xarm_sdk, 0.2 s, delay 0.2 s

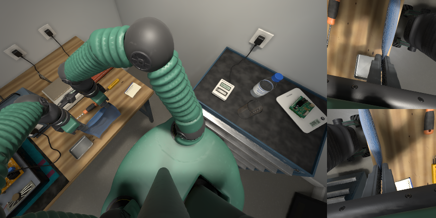R 455 -67 216, 0 0 -100, 100 0 0, 6. L 452 78 215, 0 0 -100, -100 0 0, 5. Base. Head -52 69. Camera 68 -44 819, 22 -29 -93, -79 -61 0
right.set_servo_cartesian([455.2, -66.5, 215.7, 179.8, 0.0, 90.1])
right.set_gripper_position(44)
left.set_servo_cartesian([451.8, 77.9, 215.1, -179.7, -0.1, -89.9])
left.set_gripper_position(40)
base.move(0.0, 0.0, 0.0)
head.move(-52.1, 68.8)

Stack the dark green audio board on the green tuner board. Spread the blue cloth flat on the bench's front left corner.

right.set_servo_cartesian([441.3, -69.9, 248.6, 180.2, 0.0, 90.1])
right.set_gripper_position(37)
left.set_servo_cartesian([438.8, 73.8, 247.9, -180.4, -0.1, -89.8])
left.set_gripper_position(34)
